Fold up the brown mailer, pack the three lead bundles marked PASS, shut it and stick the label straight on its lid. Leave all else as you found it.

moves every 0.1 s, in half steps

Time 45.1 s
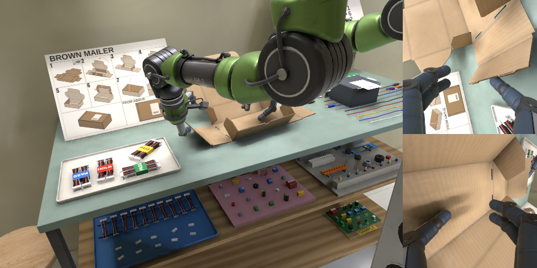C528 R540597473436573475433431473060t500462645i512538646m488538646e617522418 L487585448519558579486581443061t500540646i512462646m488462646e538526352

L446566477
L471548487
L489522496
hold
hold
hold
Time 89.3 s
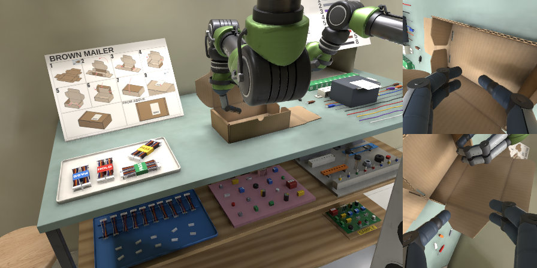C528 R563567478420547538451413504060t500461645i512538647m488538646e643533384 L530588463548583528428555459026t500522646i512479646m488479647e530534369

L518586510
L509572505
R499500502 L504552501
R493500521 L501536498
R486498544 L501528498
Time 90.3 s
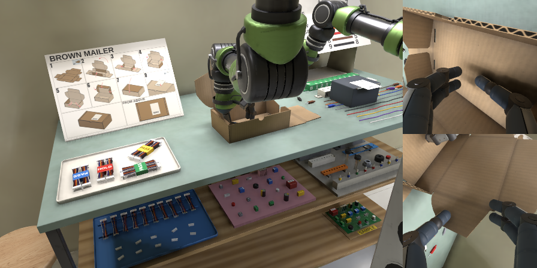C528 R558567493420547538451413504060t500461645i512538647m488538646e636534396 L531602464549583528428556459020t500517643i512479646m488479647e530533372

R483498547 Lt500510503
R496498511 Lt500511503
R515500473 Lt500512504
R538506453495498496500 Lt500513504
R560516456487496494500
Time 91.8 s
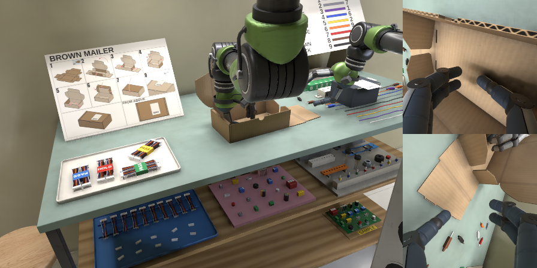C528 R592591485421558521444419515060t500461645i512538647m488538646e637534391 L532601465549583528428556459023t500520645i512479646m488479647e530533372

Lt500520504
hold
Lt500520504
Lt500521504
hold
Lt500522503
R498498499
hold
Lt500522503
Lt500523503
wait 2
R492514504500498500500 Lt500523503
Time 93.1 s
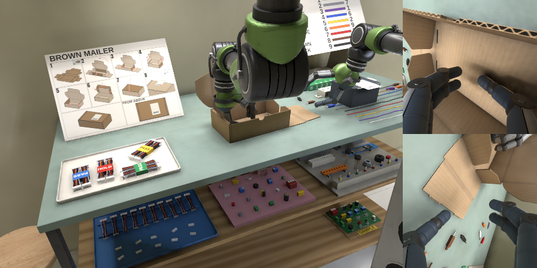C528 R593591485422559521443419515060t500461645i512538647m488538646e637534391 L532601465549583528428556459024t500521645i512479646m488479647e530533372

R487528508500496500500 Lt500524503
R482532509500494500500
R482526505
R480516498
R477504493 Lt500524503
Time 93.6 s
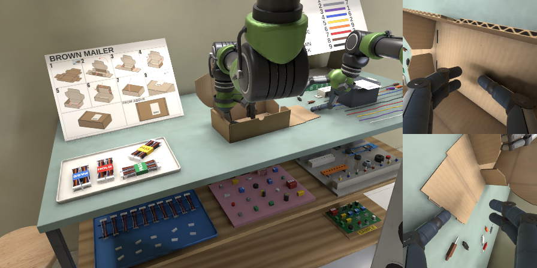C528 R590597487421559519443419514060t500461645i512538647m488538646e636534394 L532600465549583528428556459025t500521645i512479646m488479647e530533372

R482486492 Lt500525503
R484470491
R483458493
R480454492 Lt500523503
R474456490t500504500 Lt500523504
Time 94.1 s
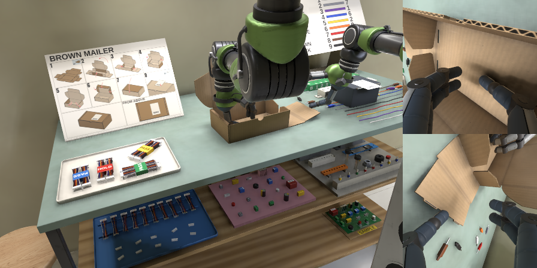C528 R587591486422559519442420513064t500458645i512538647m488538646e636534393 L532600465548583528428556459027t500523645i512479646m488479647e530533372

R469460486t500505500
R463466484t500506500
R459472483 Lt500522503
R459480483t500505501
R460488486t500503501
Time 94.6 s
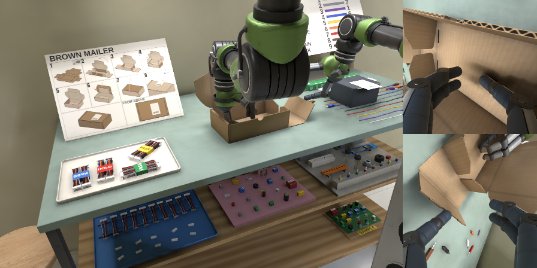C528 R581584483422560519442420513058t500463645i512538647m488538646e637534392 L532600465548583528428556459027t500523646i512479646m488479647e530533372

R471494491 Lt500521503
R483498495t500499501
Rt500498500
Rt500497500
Rt500497500
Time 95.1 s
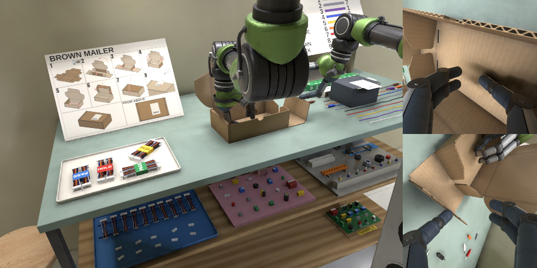C528 R578583482421559519443419513057t500464646i512538647m488538646e637534391 L532600465548583528428556459026t500523646i512479646m488479647e530533372

Rt500497500
Rt500497500 Lt500521503
Rt500496500
hold
R502502501
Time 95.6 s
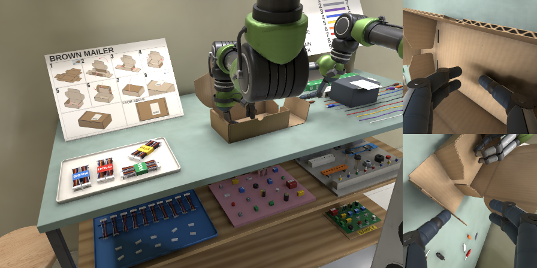C528 R578583482421559519443419513060t500461645i512538647m488538646e637534391 L532600465548583528428556459026t500523646i512479646m488479647e530533372

R528506511t500498500
R555516524
R569542528
R563564526t500501500
R541558517t500502500 Lt500521502
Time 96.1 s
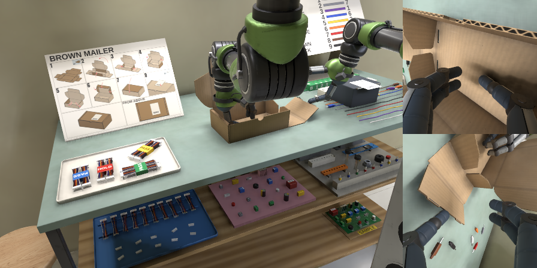C528 R588589486421558519443419513062t500459645i512538647m488538646e636534393 L532600465548583528428556459026t500522646i512479646m488479647e530533372

hold
R506512502 Lt500520502
hold
hold
R488508492t500496500i500504500m500505500 Lt500521503
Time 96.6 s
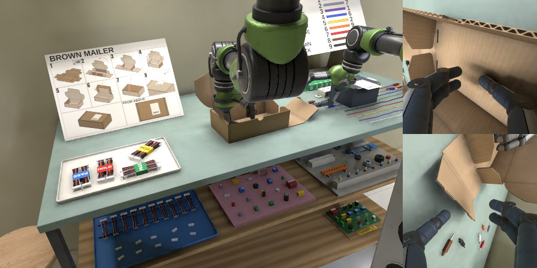C528 R591593487421559519443419514061t500460645i512538647m488538646e636534394 L532600465548583528428556459026t500522645i512479646m488479647e530533372

R475516486t500488500i500513500m500513500
R460512479499500502500t500484500i500517500m500517500 Lt500521504
R448496478t500487500
R446468477501500503500t500490500
R444444478t500491500
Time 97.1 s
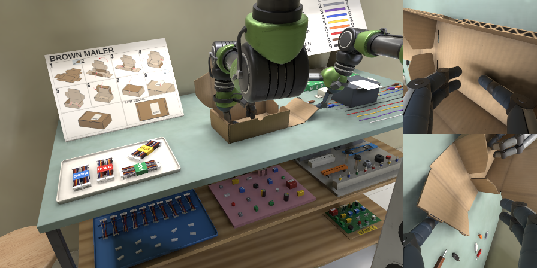C528 R582592483421558519443419513094t500444646i512555647m488555647e637534392 L532600465548583528428556459026t500522645i512479646m488479647e530533372

R443424480501498503500
R439420479499496502500t500499500
R438430478
R438444478t500503500
R452462485
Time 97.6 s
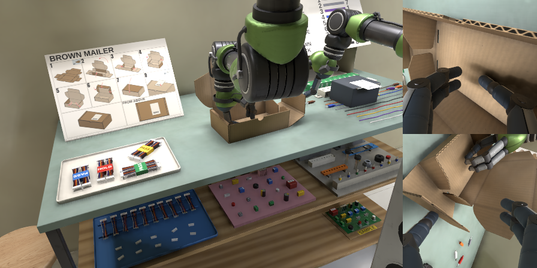C528 R570578479421558518443419513097t500441645i512555647m488555647e638534392 L532600465548583528428556459026t500522646i512479646m488479647e530533372

R471478493t500504500
R486490498t500504500 Lt500520503
R497496501
R523506507503496511500t500503500
R550520515505492518500
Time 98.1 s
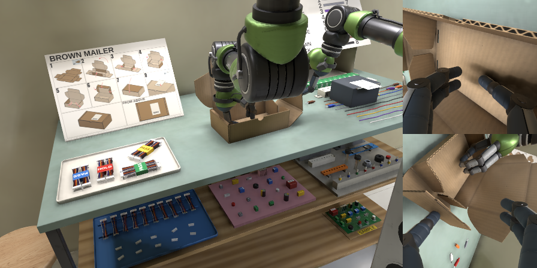C528 R568576479420557517445418512095t500444645i512555647m488555647e638534392 L531600465548583528428556459026t500522645i512479646m488479647e530533372

R562546517503486518500
R556568515501482511500
R531578508501478509500
R505574497501476509500
R479554487502476507500t500499500
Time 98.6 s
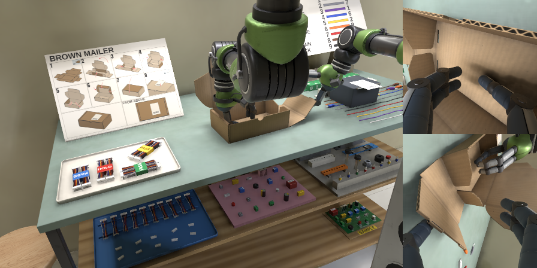C528 R577590481412547505453412503093t500445645i512555647m488555647e636534395 L531600465548583528428556459026t500522645i512479646m488479647e530533372

R462530480500478506500
R457510478500486506500
R462500480500492508500t500499500
R475486486500496519500
R485472487502496528500
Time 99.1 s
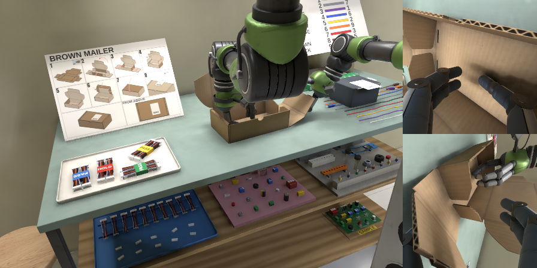C528 R570591477408540497461408499095t500443645i512555647m488555647e636534397 L531600465548583528428556459026t500522645i512479646m488479647e530533372

R485460487501492530500
R476454482502488526500t500501501
R463458478505484525500
R458468474506484523500
R466480481t500503501
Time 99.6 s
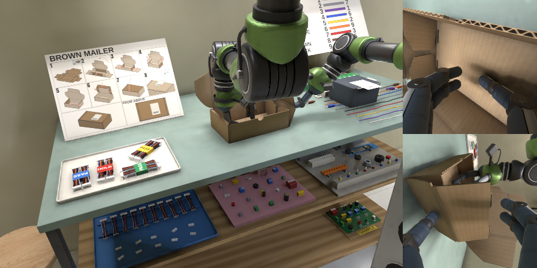C528 R564582473403523489478403493097t500442646i512555647m488555647e636534396 L531600465548583528428556459026t500522645i512479646m488479647e530533372

R480490490501494509500
Rt500504500
hold
Rt500504500
Rt500504501
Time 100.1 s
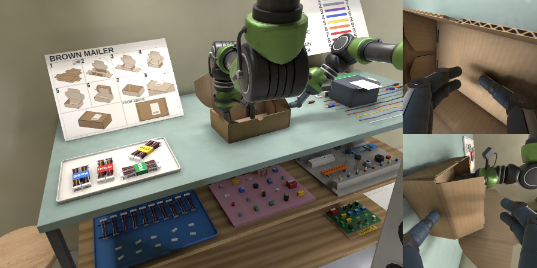C528 R563582472403520488480402492096t500443645i512555647m488555647e636534396 L531600465548583528428556459026t500522645i512479646m488479647e530533372

R497502497t500509500i500492500m500491500
R497504497499500504500t500513500i500489500m500488500
R495506496t500512500i500489500m500488500
R492506498498500506500t500513500i500488500m500488500
R490506497498500506500t500513501i500488500m500488500
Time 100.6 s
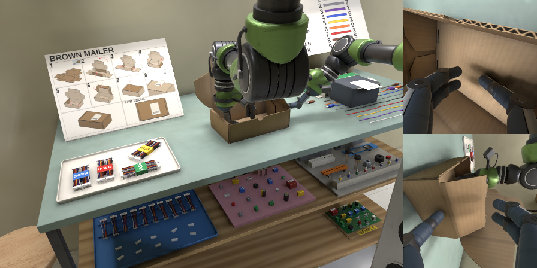C528 R563583472403519488482402493073t500451645i512541647m488540647e636534397 L531600465548583528428556459026t500523646i512479646m488479647e530533372

R490508497t500513501i500488500m500488500
R492508498t500513500i500488500m500488500 Lt500518503
R492506498t500512500i500489500m500494500
R492506498t500512500i500494500m500495500
R492506498t500512500i500496500m500496500 Lt500517503
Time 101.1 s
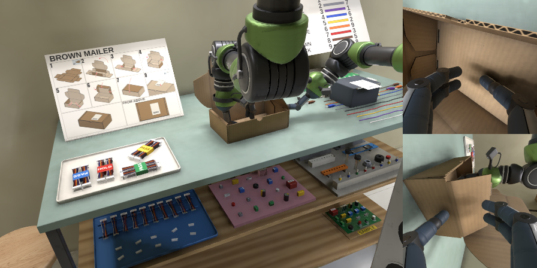C528 R563585472403519488482402493051t500459646i512527647m488528647e636534397 L531600465548583528428555459027t500524646i512479646m488479647e530533372

R492506498t500512500
R492506498t500512500 Lt500516503
R490506497500502500500t500512500
R489504496502502494500t500501500i500499500m500499500 Lt500515504
R485502495507504485500t500504499i500496499m500496499
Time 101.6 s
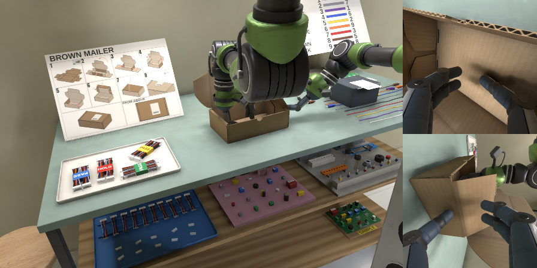C528 R563586472403522489479403492043t500465646i512525647m488525647e636534397 L531600464548583528427555459027t500524646i512479646m488479647e530533372

R483504493512506476500t500508498i500494498m500494498
R482506492517510466500t500509498i500494498m500494498 Lt500515503
R482506490524514457500m500496499 Lt500515503
R484506491528516452500 Lt500515503
R486506491532516451500t500505500
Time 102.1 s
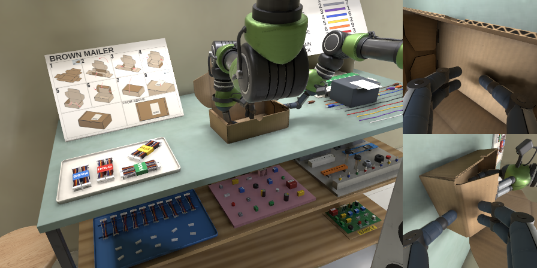C528 R561588471413549502451415481031t500472644i512521645m488518645e638534391 L531600464548583528428555459026t500523646i512479646m488479647e530533372

R488508492534516452500i500494499m500497500 Lt500514503
R489510495534516452500t500499501i500496500m500499501
R489512495534514452500
R489514496535512448500 Lt500515502
R487518496536508444500
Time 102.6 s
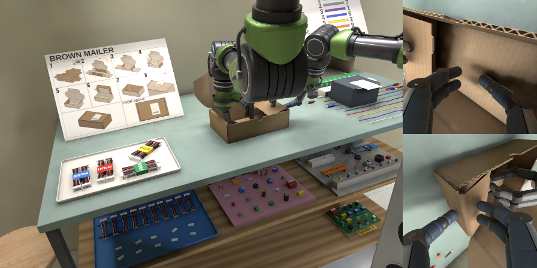C528 R559591470437574524423444470029t500472645i512519645m488517646e641534390 L531600464548583528428555459026t500522646i512479646m488479647e530533372

R487522496536506438500t500502501i500507501m500508501
R486526498529502440500i500508502 Lt500514503
R492518500518502457500i500508502
R496510501i500504501
R500504500503500490500
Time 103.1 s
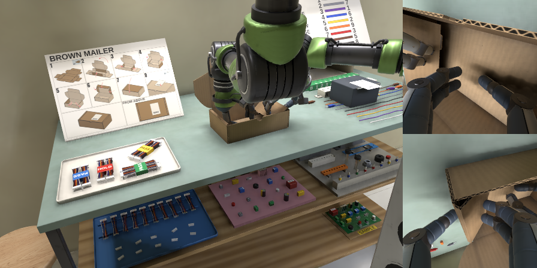C528 R558595470463585537410476465036t500474645i512529647m488525646e635534396 L531600464548583528428556459026t500522645i512479646m488479647e530533372

hold
Ri500498499
hold
R500500500i500497499 L500500500500500500500
Ri500496500
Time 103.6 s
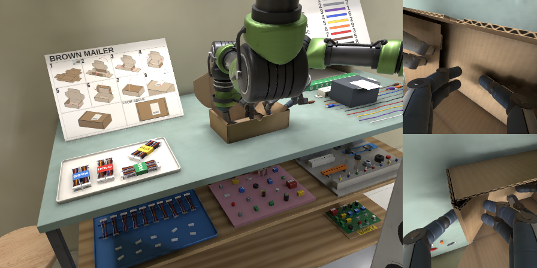C528 R558595470463585537409477465036t500474646i512528647m488525647e634534397 L531600464548583528428555459027t500523646i512479646m488479647e530533372

Ri500496500
Ri500495500 Lt500513502
hold
Lt500511501
Ri500496499 Lt500510501
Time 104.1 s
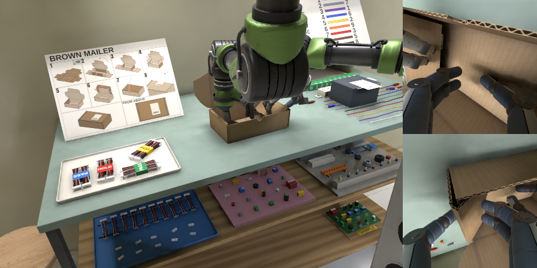C528 R558595470463585537409477465035t500473646i512526647m488525647e634534397 L531600465548583528428556459028t500525646i512479646m488479647e530533372

hold
Lt500509501
R499506497500500492500 L501510496
R497514497500500481500 L504518495t500508501
R494524498499498470500t500502500 L506518494501500498500t500508502
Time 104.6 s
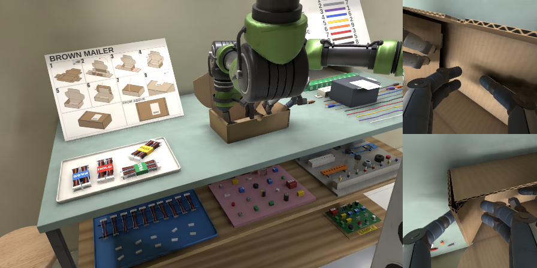C528 R557596470469587537408482465034t500473646i512524646m488525647e633534398 L531600465548583528428555459027t500523645i512479646m488479647e530533372

R494530498499498464500 Lt500508502
R496524501499498470500
Ri500499500 Lt500509503
Rt500502499 L508514496
hold
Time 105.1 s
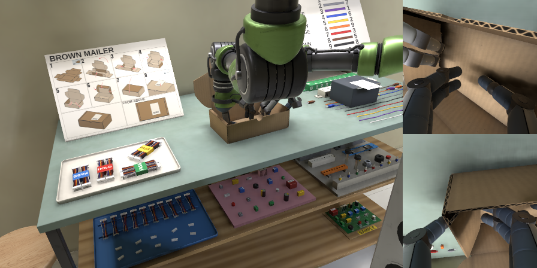C528 R557600470482591537407496464034t500474646i512524646m488525647e625533402 L531601464548583528428556459025t500522645i512479646m488479647e530533371

Ri500500501 Lt500510504
hold
Rt500501500m500495500
R504502501t500499500i500501500
R506502502m500495500 Lt500512503
R508502502m500495500
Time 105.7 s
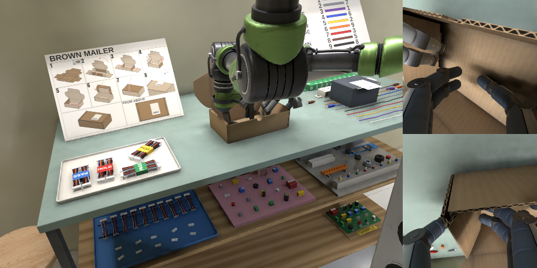C528 R557600470482591536407496464033t500473645i512526647m488521647e625533402 L531601464548583528428556459024t500520645i512479646m488479647e530533372

R510502503t500501500i500498500m500499500 Lt500513503
R510502503t500510498i500491498m500493498 Lt500514503
R511504504t500518494i500485496m500486495
R511502504t500522491i500481493m500482493
R510502503t500516493i500486495 Lt500515504
